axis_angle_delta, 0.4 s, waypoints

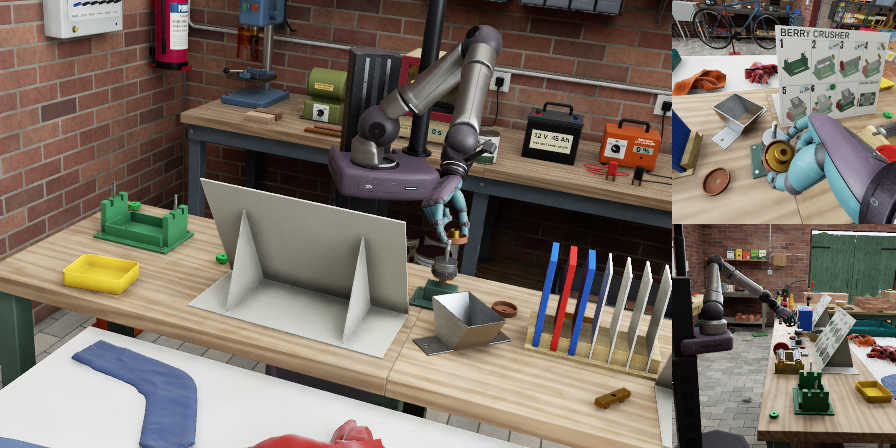R 568 78 143, 44 25 -86, 49 -87 0, 33, tips 15 13 124, 15 78 125, 6 44 63, -10 41 57, -21 40 52. Base. Camera 1991 -454 733, -91 17 -37, 15 98 9

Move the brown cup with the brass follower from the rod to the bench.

position: -2.8 6.3 -8.1; rotation: 0.03 0.08 1.00 7.2; gripper: 1.8; thumb: 0.1 1.2 -0.1; index: 0.1 -1.2 -0.1; middle: 0.0 0.1 -0.1; ring: 0.0 0.2 -0.1; little: 0.0 0.1 -0.1
base: 0.0 0.0 0.0
